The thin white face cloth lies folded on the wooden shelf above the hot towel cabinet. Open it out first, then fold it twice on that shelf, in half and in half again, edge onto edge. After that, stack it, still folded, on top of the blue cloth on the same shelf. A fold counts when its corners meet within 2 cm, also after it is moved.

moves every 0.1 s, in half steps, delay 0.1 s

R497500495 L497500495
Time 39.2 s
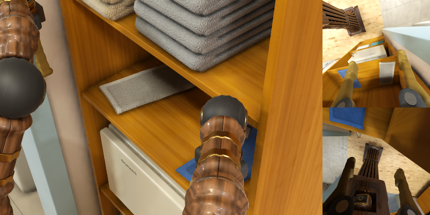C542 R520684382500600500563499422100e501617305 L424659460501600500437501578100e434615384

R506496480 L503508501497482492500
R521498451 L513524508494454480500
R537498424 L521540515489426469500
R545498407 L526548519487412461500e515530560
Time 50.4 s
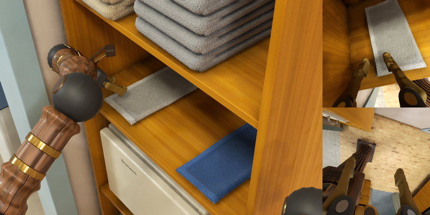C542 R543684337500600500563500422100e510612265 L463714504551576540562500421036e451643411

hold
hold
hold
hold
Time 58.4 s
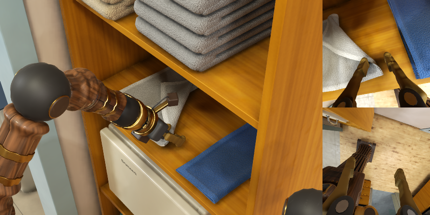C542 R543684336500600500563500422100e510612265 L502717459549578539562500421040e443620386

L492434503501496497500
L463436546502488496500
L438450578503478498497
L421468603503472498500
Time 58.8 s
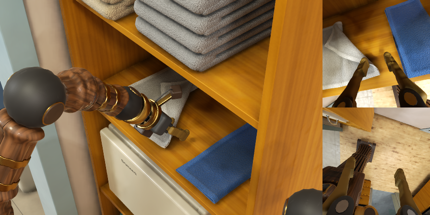C542 R543684336500600500563500422100e510612265 L502709459550577540563500423040e442618382

L416474616503468498500
L412478619503468498500
L411476620503466498500
L410478618503466498500
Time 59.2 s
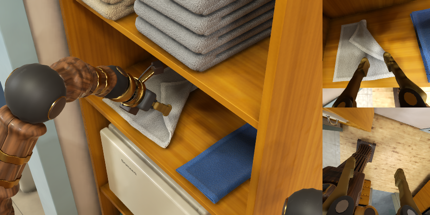C542 R543684336500600500563500422100e510612265 L489704478543576549576500435037e442620388

L413478613503468498500
L436484582503476498500
L460490545503486501500
L481496515
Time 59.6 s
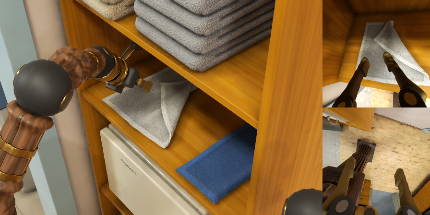C542 R543684337500600500563500422100e510612265 L478701495535575556585499447037e443623394

hold
hold
hold
hold
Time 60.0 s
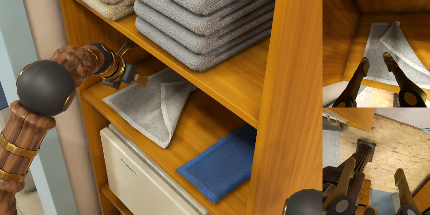C542 R543684336500600500563500422100e510612265 L477700496534575557586500449037e443624394

hold
hold
L493498497
hold
hold
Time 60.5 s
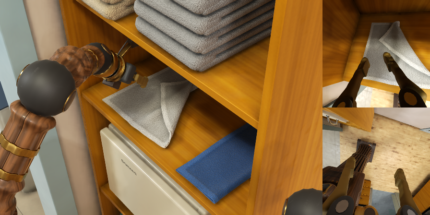C542 R543684336500600500563500422100e510612265 L477701496534575557586500449037e443624394

L519514514508486495500
L544530531516474492503
L567546545524462489500
L573552550527458490504
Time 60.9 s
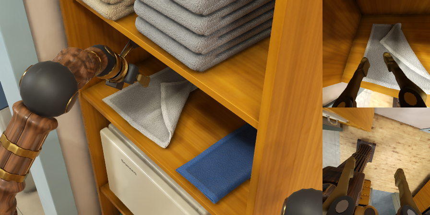C542 R543684336500600500563500422100e510612265 L479702498532573561588500453038e445626395

L570554545527460490500
L558550539525466491500
L541548526519478493500
L520546516513488494500
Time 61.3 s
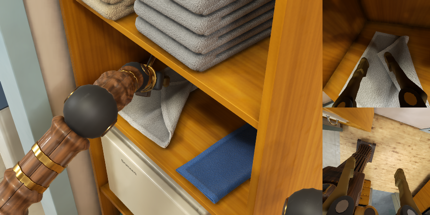C542 R543684336500600500563500422100e510612265 L491710507520563575596501474042e461640395

L503534508
hold
hold
hold
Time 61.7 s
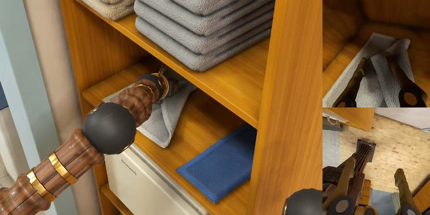C542 R543684336500600500563500422100e510612265 L496716509517559579598501479042e467649396

hold
L481502496
L481506496
L481510496
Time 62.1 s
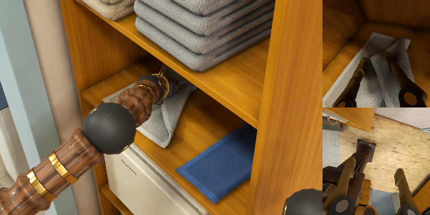C542 R543684336500600500563500422100e510612265 L496716509517559579598501479042e466649396

L480514494
L480516494
L478516495
R496500498 L481500496
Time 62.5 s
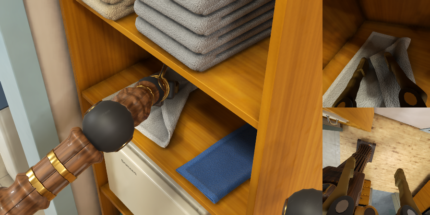C542 R543684336500600500563500422100e510612265 L496718509517558579598501479042e465648398

L481500496
hold
hold
hold
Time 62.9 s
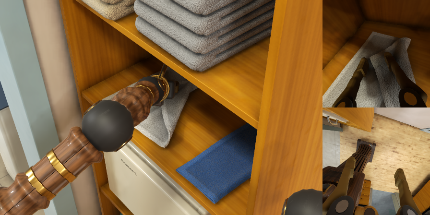C542 R543685336500600500563500422100e510612265 L496717509517559579598501479042e466649397

hold
L482500495
L488500493502500499490
L493500493502500499490
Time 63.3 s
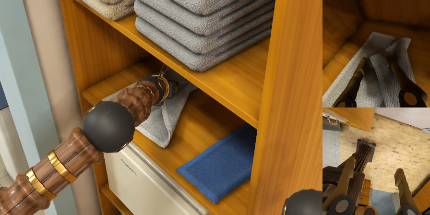C542 R543685336500600500563500422100e510612265 L496717509517559579598501479039e466649397

L499500491502500499490
L500498493502500499490
L502498492501500497490
L497498492501500497490
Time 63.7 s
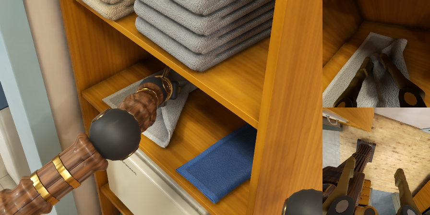C542 R543685336500600500563500422100e510612265 L499717509517558579598501479019e470653394

L491498494501502497491
L488486496502508499494
L488472496500514500495
L490462495500520500500
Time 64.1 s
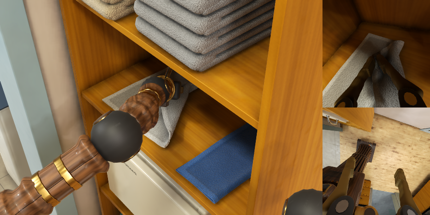C542 R543685336500600500563500422100e510612265 L500717508518558579597501477004e469652394

L491460494499522498500
L491470494501518497500
L487482494501510497490
hold
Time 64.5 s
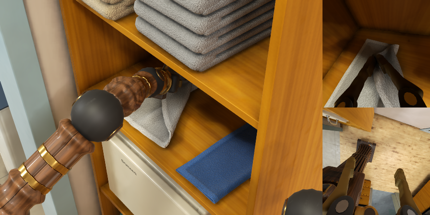C542 R543685336500600500563500422100e510612265 L501711508526559576594501467004e462643398

hold
L484502494
hold
L482504495502502499500
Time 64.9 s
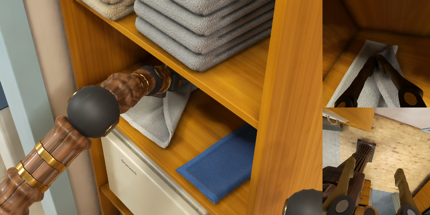C542 R543685336500600500563500422100e510612265 L501710508527559576594501466003e460642399

L486500493502504499500
L499482477499514498500
L519462459494524499500
L541452445493534500500
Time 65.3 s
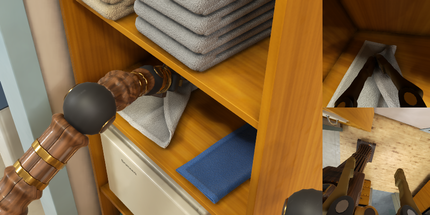C542 R543685337500600500563500422100e510612265 L503709507530559575593501462003e458640400

L559456440491538501500
L576476441492540503500
L587498446492540503500
L585526455487538509500
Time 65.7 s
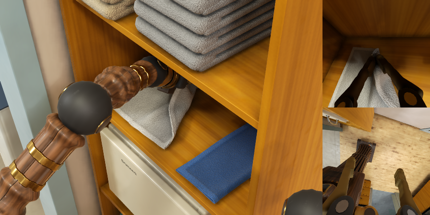C542 R543685336500600500563500422100e510612265 L515703498544564563582500443003e458637396

L577542460482534512500
L564556466479528516500
L551560469480522517500
L538560478486516511500
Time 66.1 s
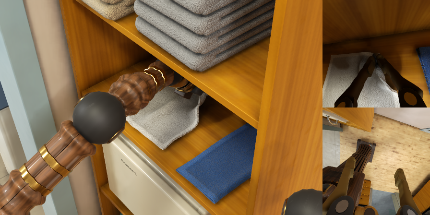C542 R543685336500600500563500422100e510612265 L526710493548572550572499431003e462643397

L526552485
L512536492497506499500
hold
hold
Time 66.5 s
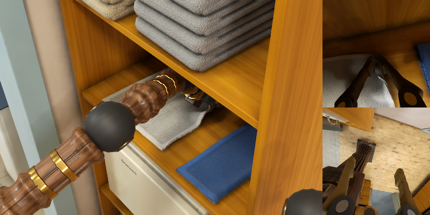C542 R543685336500600500563500422100e510612265 L532718491548576543568499427003e466652401

L492498495
hold
hold
L500496488502500499537
L509492480
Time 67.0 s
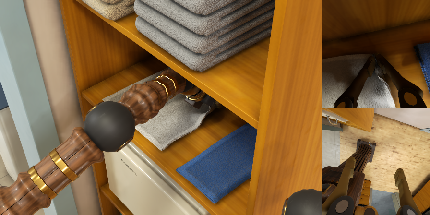C542 R543685336500600500563500422100e510612265 L532719491548576543568499427007e466652401

L515492476
L519488474
L523484469499500498500
L525472465
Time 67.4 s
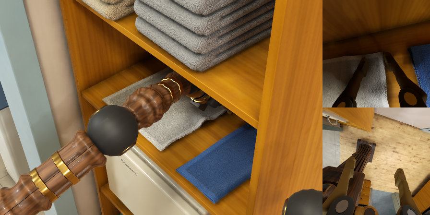C542 R543685336500600500563500422100e510612265 L536718488548576544568499427040e467653399

L510450472501500497500
L486430483504500495500
L443428489506502491500e484472501
L404440488510504489497
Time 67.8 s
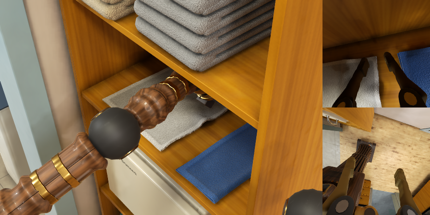C542 R544685336500600500563500422100e510612265 L537709485549575545568499426040e467648394

L377454482505506492500
L363464476500506500500
L358470475496506505500
L358472475496506505500
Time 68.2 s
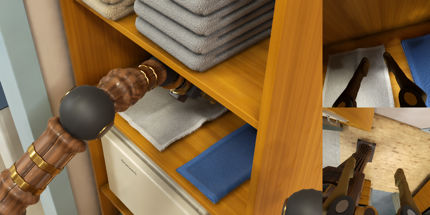C542 R543685336500600500563500422100e510611265 L518703482552573544565499424037e456631391

L358472475497506502500
L365472475498506501500
R495498496 L399480480e462482515
L439488487500502500500e495506518
